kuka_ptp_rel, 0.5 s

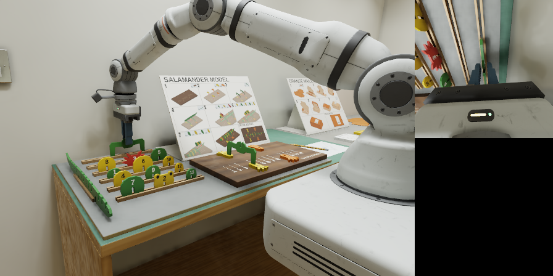R joints -15 61 56 0 63 -74, 750 180 64, -1 0 -100, 100 -2 -1, 14. Torso joints 546. Base. Camera -97 521 293, 76 -61 -24, -62 -78 2

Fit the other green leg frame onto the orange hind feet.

PTP_REL {A1 0.04, A2 0.06, A3 0.05, A4 0.00, A5 -0.06, A6 -0.04}
GRIP(0.3)
